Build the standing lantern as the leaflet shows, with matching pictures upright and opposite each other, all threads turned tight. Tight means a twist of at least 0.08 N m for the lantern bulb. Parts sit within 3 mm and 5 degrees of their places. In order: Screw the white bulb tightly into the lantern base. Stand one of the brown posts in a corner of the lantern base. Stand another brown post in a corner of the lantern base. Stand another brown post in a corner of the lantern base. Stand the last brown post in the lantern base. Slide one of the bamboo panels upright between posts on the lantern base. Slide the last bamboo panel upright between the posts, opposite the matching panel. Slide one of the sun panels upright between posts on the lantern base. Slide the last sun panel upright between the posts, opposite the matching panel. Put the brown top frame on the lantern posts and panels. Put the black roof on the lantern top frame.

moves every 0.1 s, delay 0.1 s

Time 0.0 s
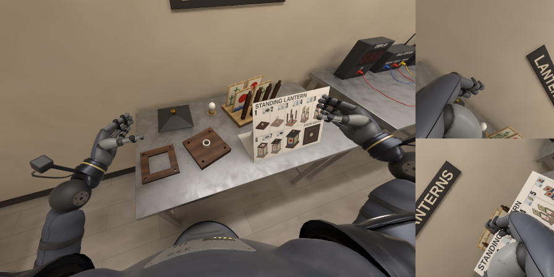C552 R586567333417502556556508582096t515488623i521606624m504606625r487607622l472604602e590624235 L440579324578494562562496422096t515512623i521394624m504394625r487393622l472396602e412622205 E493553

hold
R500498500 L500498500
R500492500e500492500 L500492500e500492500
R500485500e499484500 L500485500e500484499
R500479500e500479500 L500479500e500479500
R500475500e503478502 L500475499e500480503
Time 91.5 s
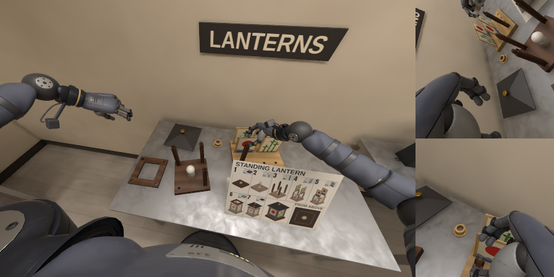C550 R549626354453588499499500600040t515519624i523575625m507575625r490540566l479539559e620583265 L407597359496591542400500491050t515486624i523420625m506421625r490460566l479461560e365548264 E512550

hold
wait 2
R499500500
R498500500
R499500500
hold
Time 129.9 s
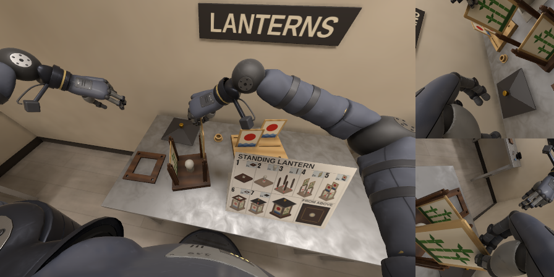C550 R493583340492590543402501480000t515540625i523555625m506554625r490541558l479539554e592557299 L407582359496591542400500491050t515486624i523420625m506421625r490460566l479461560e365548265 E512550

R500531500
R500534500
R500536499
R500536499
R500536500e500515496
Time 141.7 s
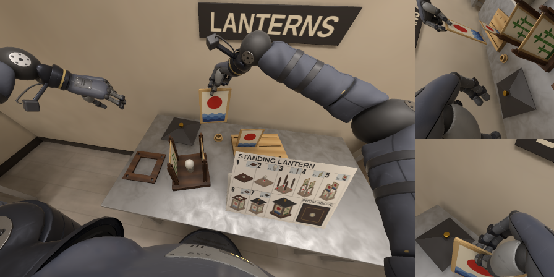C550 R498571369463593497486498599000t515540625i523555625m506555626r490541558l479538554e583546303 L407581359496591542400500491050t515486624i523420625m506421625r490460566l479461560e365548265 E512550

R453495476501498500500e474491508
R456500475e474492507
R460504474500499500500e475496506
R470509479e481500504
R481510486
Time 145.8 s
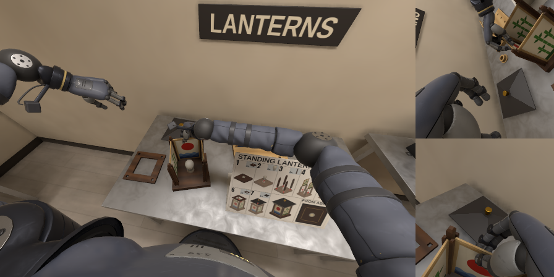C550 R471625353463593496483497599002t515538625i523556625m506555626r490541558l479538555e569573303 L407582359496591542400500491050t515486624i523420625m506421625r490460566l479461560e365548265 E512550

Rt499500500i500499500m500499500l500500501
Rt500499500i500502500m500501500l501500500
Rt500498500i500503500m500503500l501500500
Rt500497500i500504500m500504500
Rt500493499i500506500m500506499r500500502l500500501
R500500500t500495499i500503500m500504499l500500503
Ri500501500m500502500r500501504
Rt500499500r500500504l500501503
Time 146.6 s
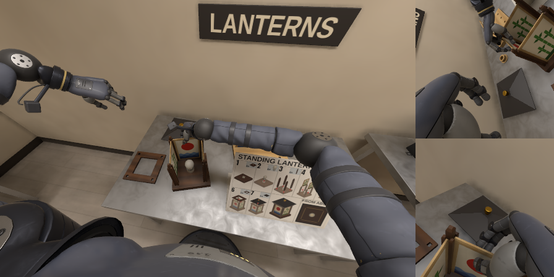C550 R471625353463593496483497599014t515533624i523562625m506562625r490541560l479538556e569573303 L407582359496591542400500491050t515486624i523420625m506421625r490460566l479461560e365548265 E512550

Rr500500504l500501503
Rr500500502l500500501
Rr500500502l501500501
hold
hold
R500489500t500493500i500507500m500507500r500499501
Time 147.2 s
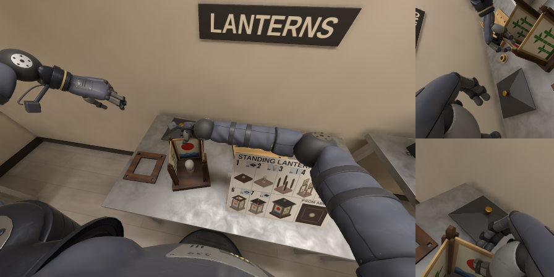C550 R471625353463593496483497599015t515532624i523561625m506562626r490541565l479539559e569573303 L407582359496591542400500491050t515486624i523420625m506421625r490460566l479461560e365548265 E512550

R502478500
R510475501e511484502
R519476502e519483500
R533478505e530483496
R544480508
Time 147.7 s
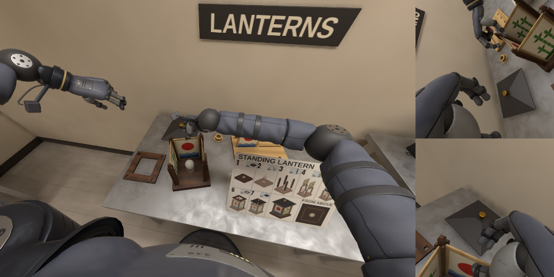C550 R479613354463593497483497599028t515525624i523568625m506568626r490540566l479539559e578566303 L407582359496591542400500491050t515486624i523420625m506421625r490460566l479461560e365548265 E512550

R549485509
R550490510
R550494511
R551498511500501500500e535493482
R551501511499503500500e531494482
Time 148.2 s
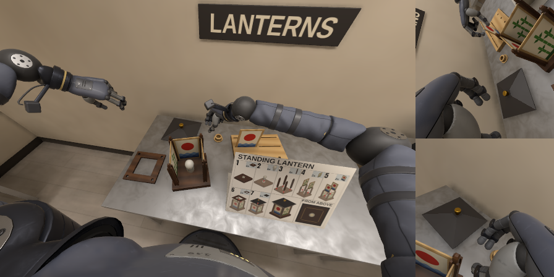C550 R506608360463593497484497599029t515525624i523568625m506569626r490540566l479539559e598561295 L407582359496591542400500491050t515486624i523420625m506421625r490460566l479461560e365548265 E512550

R551503512499504501500e527499482
R551506512499504501500e526499481
R551509512499504501500
R550511513499504501500
R549513514499504501500
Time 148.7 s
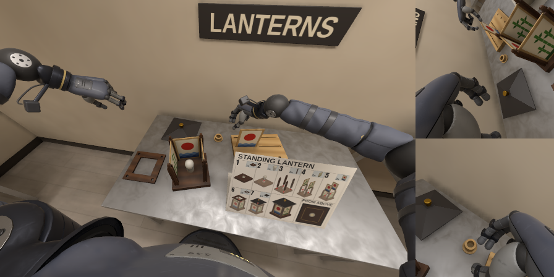C550 R534612367461592498491498600029t515525624i523568625m506569626r490540566l479539559e611561285 L407582359496591542400500491050t515486624i523420625m506421625r490460566l479461560e365548265 E512550

R547515514499504501500
R543516513499504501500
R532516510499503500500
R520514506500502500500e502503497
R508509503
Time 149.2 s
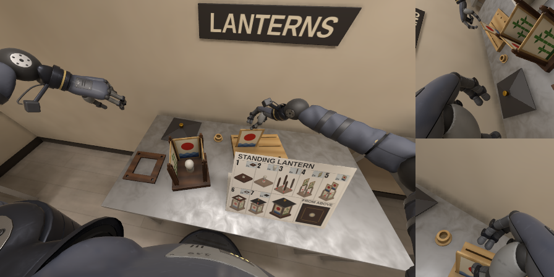C550 R554620373460591499497500600029t515525624i523568625m506569626r490540566l479539559e615565281 L407582359496591542400500491050t515486624i523420625m506421625r490460566l479461560e365548265 E512550

R502503501500501500500
hold
hold
hold
hold
R499510500t500505500i500495500m500494500
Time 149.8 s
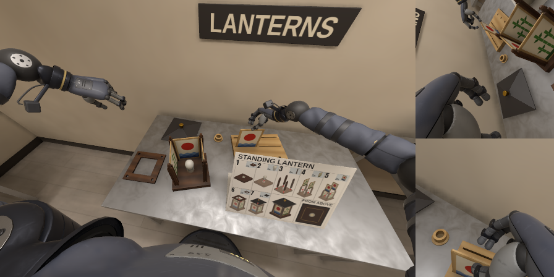C550 R554621373460591499498500600029t515525624i523568625m506569626r490540566l479539559e615565281 L407582359496591542400500491050t515486624i523420625m506421625r490460566l479461560e365548265 E512550

R499519500
R499523499t500505500i500495500m500494499
R500520499t500504500i500495500m500494499
R500512500t500504500i500495500m500495500
Rt500504500i500495500m500496500
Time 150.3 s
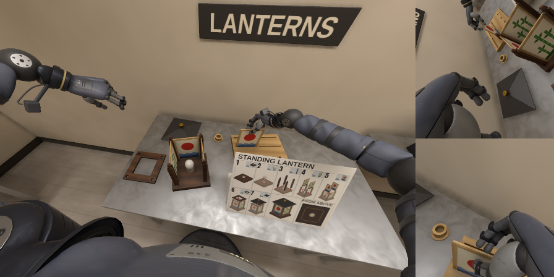C550 R554630373460591499498500600013t515532624i523560625m506559625r490540566l479539559e613570281 L407582359496591542400500491050t515486624i523420625m506421625r490460566l479461560e365548265 E512550

Rt500504500i500495500m500495500
Rt500504500i500495500m500495500
Rt500504500i500495500m500495500
Rt500504500i500494500m500495500
Rt500504499i500498499m500498499
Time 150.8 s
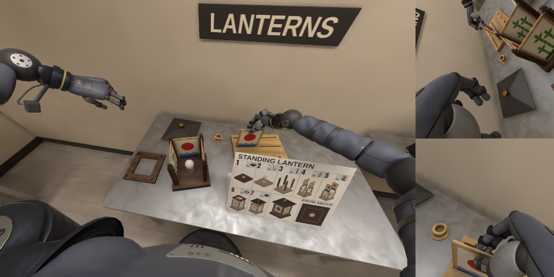C550 R554630373460591499498500600003t515536625i524553626m506553626r490540566l479539559e613570281 L407582359496591542400500491050t515486624i523420625m506421625r490460566l479461560e365548265 E512550

R500499499t501509497i499497498m500497498r500501498l500501498
R500493499t502515494i498496497m500495496r500500497l500500497
R500486500i498495497r500500497l501500497
R500481500t501514495i499493497m499492496r500500497l501501497
R500480500t501513496r500500497l501501497
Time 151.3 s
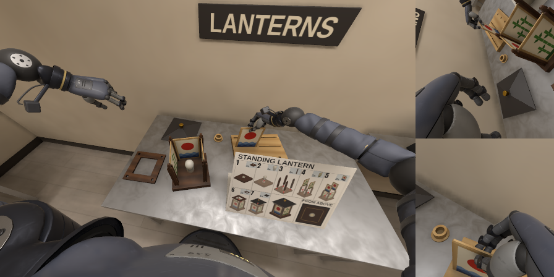C550 R554625373460592499498500600000t515538624i523554625m507554625r490540562l479539556e614568281 L407582359496591542400500491050t515486624i523420625m506421625r490460566l479461560e365548265 E512550

R500482500r500500497
R500486500i498493498r500500497l500500498e502491500
R500492500e501492501
R500497500r500501498l500501498
hold
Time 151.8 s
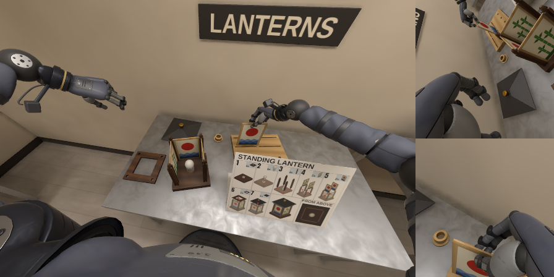C550 R554619373460592499498500600000t515538624i524553625m506553625r490540558l479540553e615564281 L407582359496591542400500491050t515486624i523420625m506421625r490460566l479461560e365548265 E512550

hold
Rr500501499l501499501
hold
hold
Rl501499501
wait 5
R495490496
R489479491
R482469484500499500500
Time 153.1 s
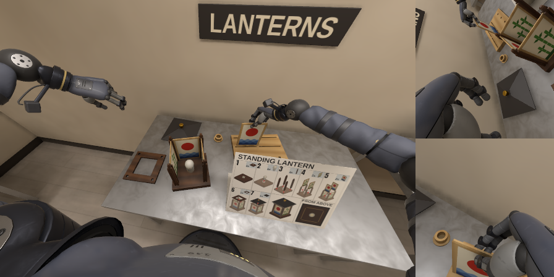C550 R552617372460591499498500600000t515538624i524553625m506553625r491542557l480539553e616562280 L407582359496591542400500491050t515486624i523420625m506421625r490460566l479461560e365548265 E512550

R476464479500498500500
R473463477
R471464476500498500500
R469465475500498500500e498481504
R468466474500498500500
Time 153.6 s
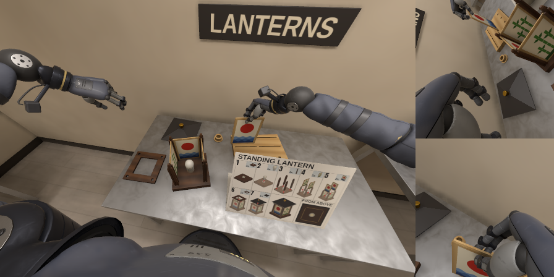C550 R538597360460591499495499600000t515538624i524553625m506553625r491542557l480539553e617554280 L407582359496591542400500491050t515486624i523420625m506421625r490460566l479461560e365549265 E512550

R466469474500498500500
R465470474500498500500
R465472473500498500500
R463473473500498500500
R462476473500498500500e482482515
